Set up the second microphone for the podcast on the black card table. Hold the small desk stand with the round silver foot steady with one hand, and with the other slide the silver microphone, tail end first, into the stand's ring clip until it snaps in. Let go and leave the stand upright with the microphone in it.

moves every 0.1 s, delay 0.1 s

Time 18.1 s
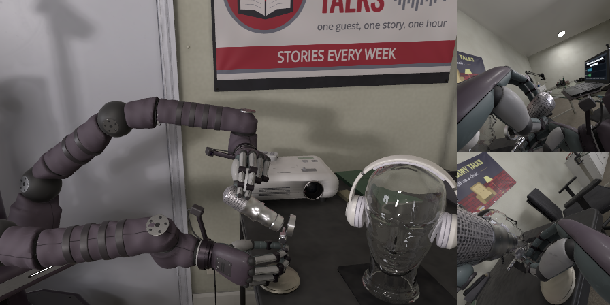C519 R527612413590509543543500410004t515531639i521550640m504551640r488549635l473548621e375604408 L505585420490557419475578558037t516488639i524435640m507436641r491463558l477464552e420555484

L499498500
Rm500494497r500499500
R497498501
hold
hold
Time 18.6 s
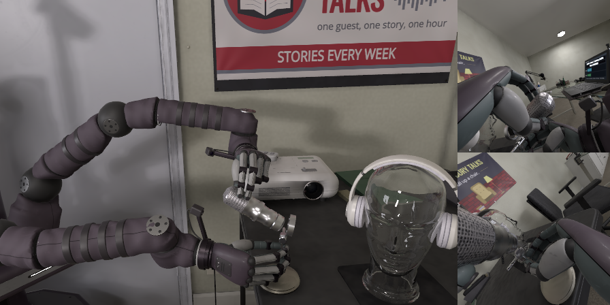C519 R527612413590509543543500410004t515531639i521550640m504551640r488550636l473548621e375604408 L505585420490557419475578558037t515488640i523436641m507436641r491463558l477464552e420555484

hold
hold
L499498498501497499500
L499498497502494499500
L500498497
L502498498502497499500
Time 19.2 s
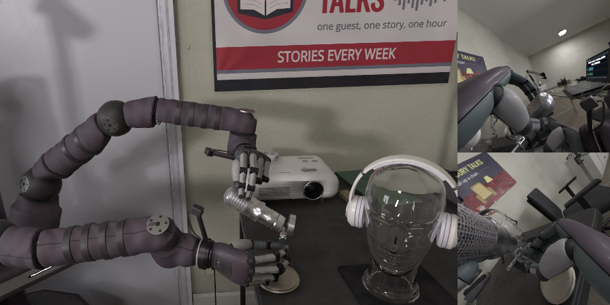C519 R527612413590509543543500410004t515531639i521550640m504551640r488550636l473548621e375604408 L506585419493558419474577558037t515488640i523436641m507436641r491463558l477464552e419554484

hold
L502498499
Rm501493496 L501496499
L502494500
L501494499499500499500
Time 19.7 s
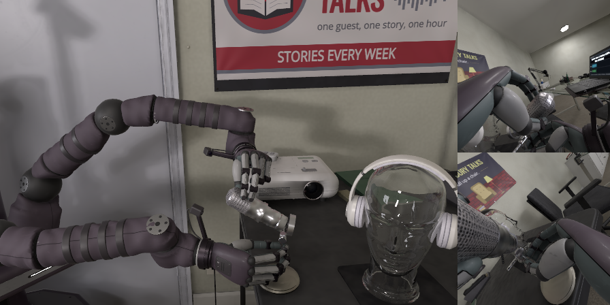C519 R527612413590509543543500410004t515531639i521550640m504551640r488550636l473548621e375604408 L507585419495560420472576558037t515488640i523436641m507436641r491463558l477464552e419553483

L500495500499500497500
L499499500498500494500
L499503500498499491500
L499508500497499489500
L500511500497500487500
